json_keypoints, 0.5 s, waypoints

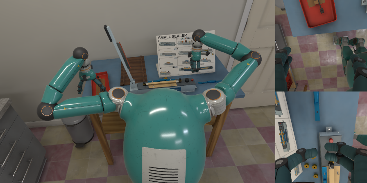R 456 -188 130, 1 1 -100, -99 -16 -1, 13, tips 0 -16 129, 12 15 130, -12 14 131. L 183 404 173, 0 0 -100, 0 -100 0, 126, tips 0 75 145, 12 -74 147, -12 -74 147. Base. Camera -548 11 826, 74 13 -66, 11 -99 -8
{"right": {"points": [454.2, -188.9, 249.7, 472.0, -185.6, 129.9, 439.3, -190.8, 129.5], "thumb": [0.0, -15.7, 129.4], "index": [11.5, 14.8, 130.4], "middle": [-11.5, 14.3, 130.9]}, "left": {"points": [183.3, 403.9, 293.1, 183.4, 330.7, 173.3, 183.3, 476.8, 173.0], "thumb": [0.0, 75.1, 145.5], "index": [11.5, -74.0, 146.6], "middle": [-11.5, -74.0, 146.6]}, "base": [0.0, 0.0, 0.000]}

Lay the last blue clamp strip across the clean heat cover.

{"right": {"points": [475.7, -320.3, 234.4, 498.7, -315.3, 115.6, 466.1, -320.2, 113.6], "thumb": [0.0, -15.6, 129.4], "index": [11.5, 15.6, 131.2], "middle": [-11.5, 14.2, 130.9]}, "left": {"points": [182.9, 404.2, 293.5, 182.9, 331.1, 173.5, 182.8, 477.2, 173.5]}, "base": [-0.1, 0.1, 0.000]}
